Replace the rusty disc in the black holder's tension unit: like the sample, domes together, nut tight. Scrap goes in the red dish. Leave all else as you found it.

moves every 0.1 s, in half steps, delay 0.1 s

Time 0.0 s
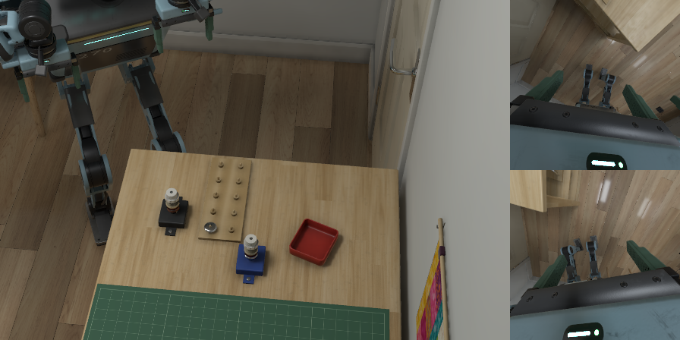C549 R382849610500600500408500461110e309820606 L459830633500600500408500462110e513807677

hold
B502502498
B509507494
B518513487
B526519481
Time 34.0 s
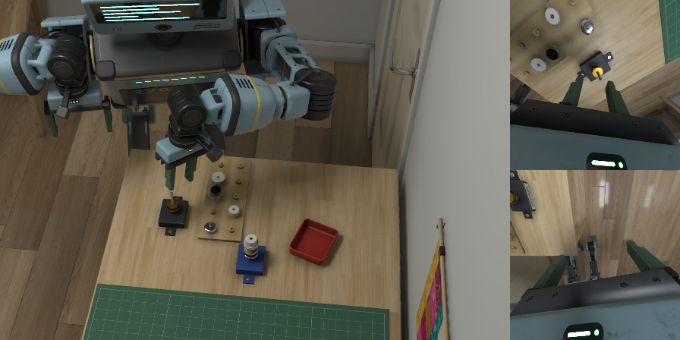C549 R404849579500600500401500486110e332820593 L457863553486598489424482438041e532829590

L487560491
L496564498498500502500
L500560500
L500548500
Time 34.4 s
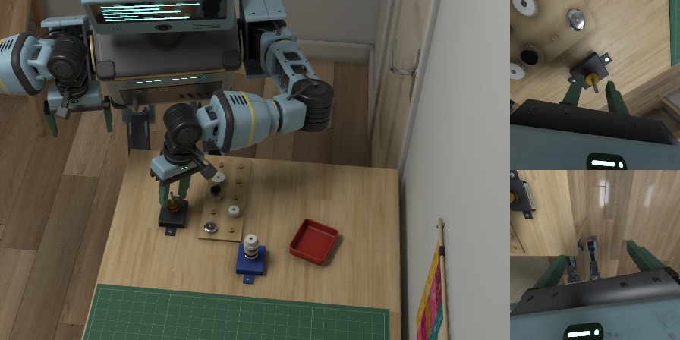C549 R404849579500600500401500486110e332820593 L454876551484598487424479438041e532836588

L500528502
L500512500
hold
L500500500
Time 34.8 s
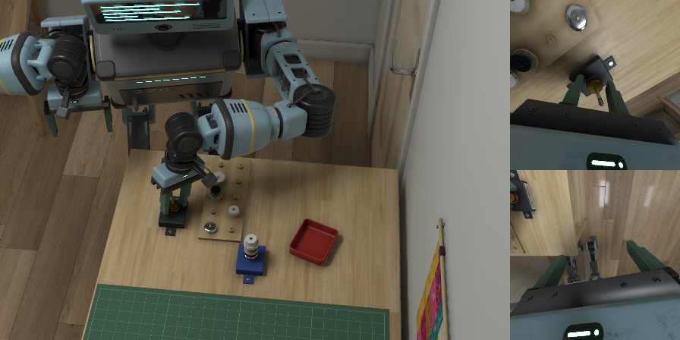C549 R404849579500600500401500486110e332820593 L454881551484598487424479438041e533840588

hold
hold
hold
L500500500500500500485
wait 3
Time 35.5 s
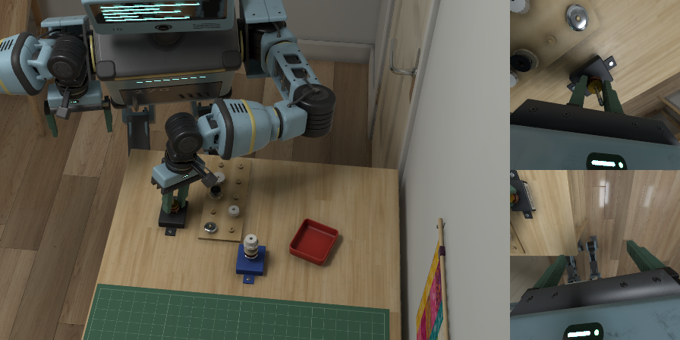C549 R404849579500600500401500486110e332820593 L454881551484598487424479438028e533840588

hold
L498500502
L496500506500500500504
L494500508
hold
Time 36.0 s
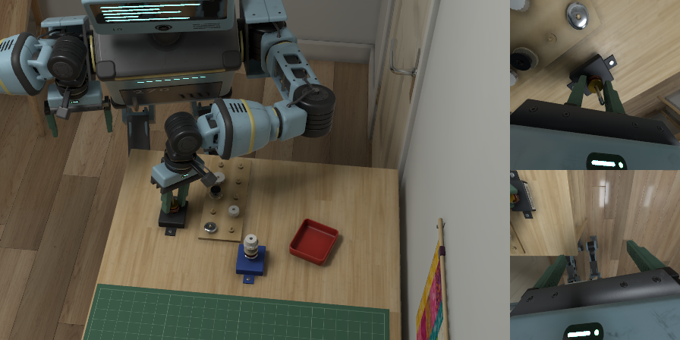C549 R404849579500600500401500486110e332820593 L453881552484598487424479438032e532840588

L500498500509500489500
L504496496524500471500
L502496496524500471500
L500498500513500487468
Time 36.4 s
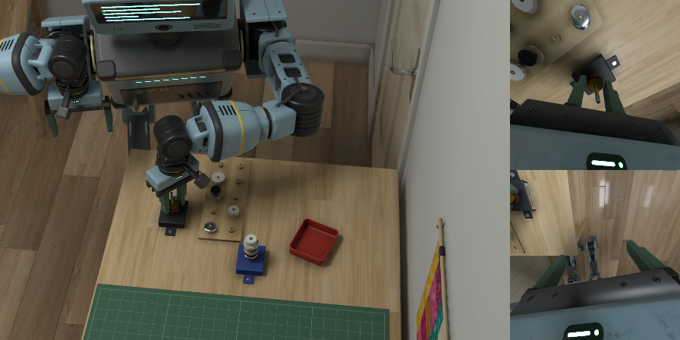C549 R404849579500600500401500486110e332820593 L454880551497600497423496437032e526838586

hold
L502500500500500500500
hold
hold
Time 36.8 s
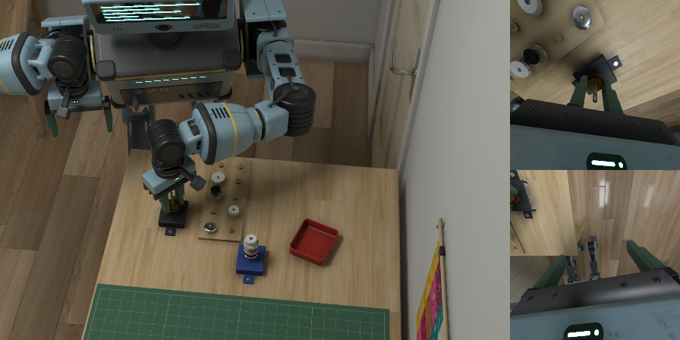C549 R404849579500600500401500486110e332820593 L454880551500600500422500437027e522837586

L500488500
L500470500
L500446500
L500428500
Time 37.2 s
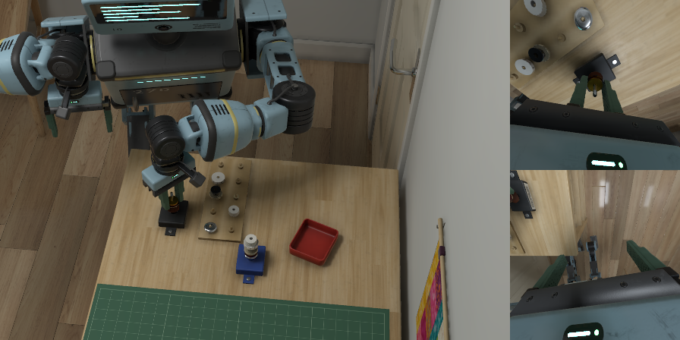C549 R404849579500600500401500486110e332820593 L454876551500600500422500437027e521835586

L504426498
L512442501
L532464502e523474513
L556484502e549476519
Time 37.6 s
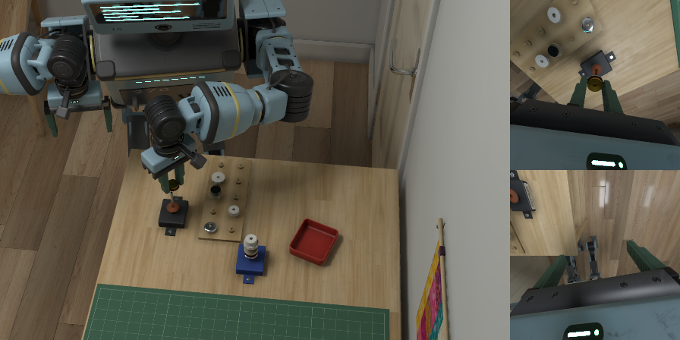C549 R404849579500600500401500486110e332820593 L455862552500600500422500437027e520828588

L574500505e567484522
L582512505e575498523
L570528504
L548546503
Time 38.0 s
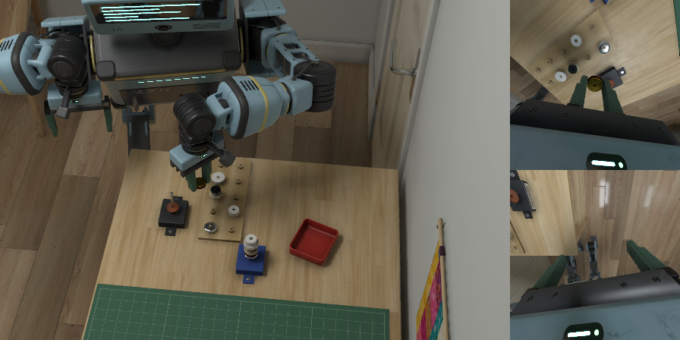C549 R404849579500600500401500486110e332820593 L472862552500600500422500437027e533825592

L526560502
L510564501
L502560500
L500554500
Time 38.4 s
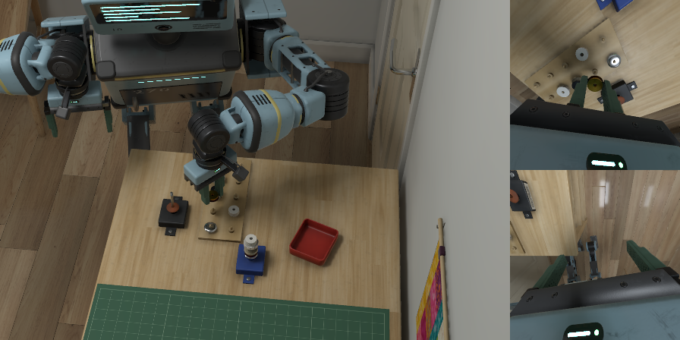C549 R404849579500600500401500486110e332820593 L476875553500600500422500437027e541832593

L500540500
L500524500
L500514500
L500512500
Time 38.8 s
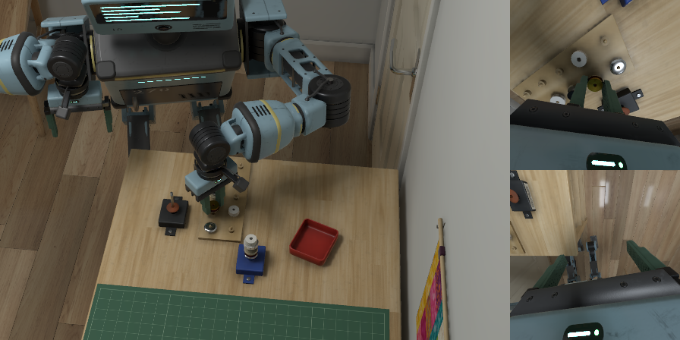C549 R404849579500600500401500486110e332820593 L476883553500600500422500437027e542837592

L500512500
L500512500
L500508500
L500504500
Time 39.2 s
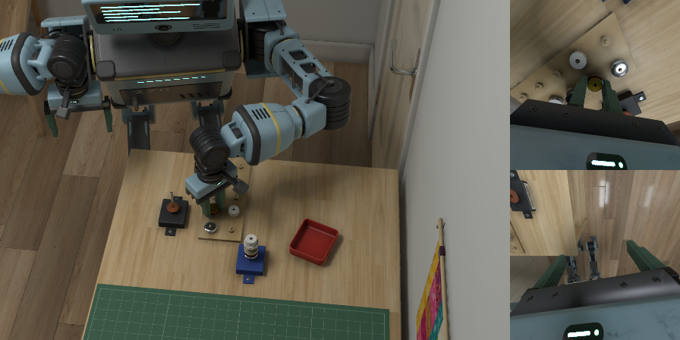C549 R404849579500600500401500486110e332820593 L476886553500600500422500437027e542838592

hold
hold
L500502500500500500514
hold
hold
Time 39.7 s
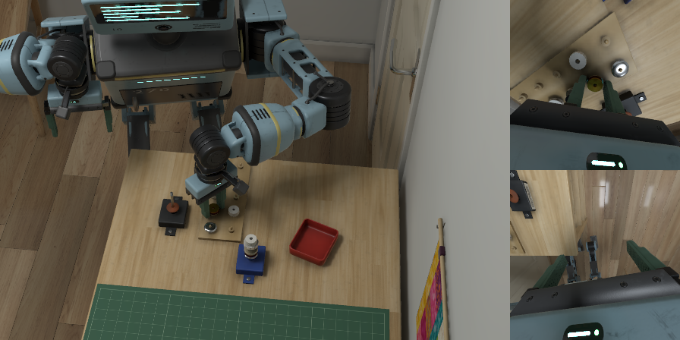C549 R404849579500600500401500486110e332820593 L476886553500600500422500437040e542838592

hold
L500496500
L500480500
L498460500
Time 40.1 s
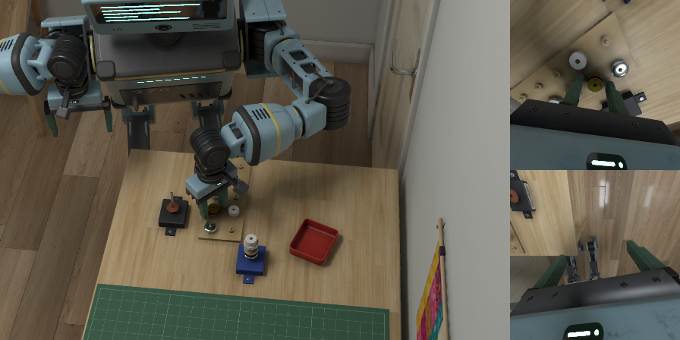C549 R404849579500600500401500486110e332820593 L477885553500600500422500437041e542838592

L498436500
L496422500e488456507
L486420499
L470430498
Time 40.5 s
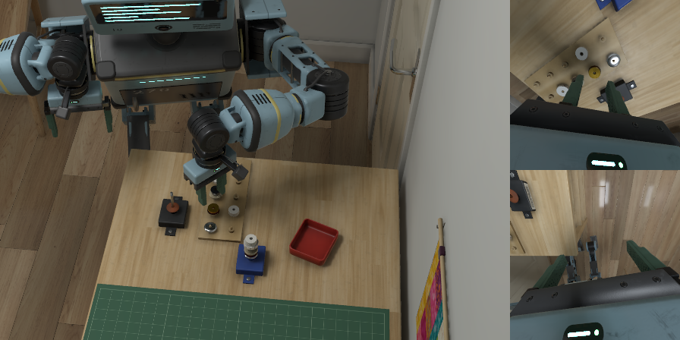C549 R404849579500600500401500486110e332820593 L476871553500600500422500437041e540831593

L446452497
L428474495
L422494495
L430510496
